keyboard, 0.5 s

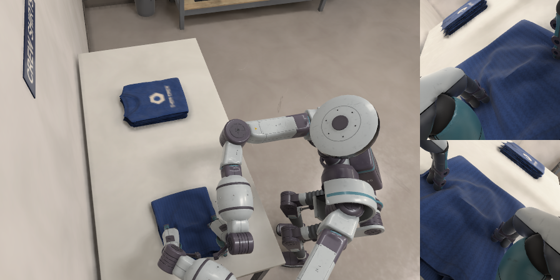R 123 1480 502, 1 100 -2, -41 2 91, 119, tips 21 -13 152, 30 130 154, 6 132 154. L -70 1480 461, 0 100 -2, 24 -2 -97, 119, tips 21 13 152, 30 -127 154, 6 -132 154. Base. Camera 1509, 5 82 57, 100 -6 0

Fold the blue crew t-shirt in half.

R> x1 index 0 -1 0 middle 0 -3 0 L> d1 x4 index 0 7 3 middle 0 2 1
